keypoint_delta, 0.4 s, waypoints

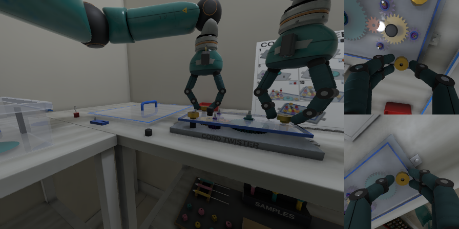R 224 48 239, 0 100 -1, 49 -1 -87, 25, tips 0 -22 146, 12 21 147, -12 21 146. L 96 48 364, 3 100 -1, -95 3 31, 25, tips 0 22 146, 12 -20 147, -12 -21 146. Base. Head 28 12. Camera 102, 0 21 98, 100 0 0

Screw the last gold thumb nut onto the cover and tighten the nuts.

R500500501511500481487500518t500504500i500493500m500492501 L500500499495499502504499499t500500500i500501500m500501500 B500500500 E498500
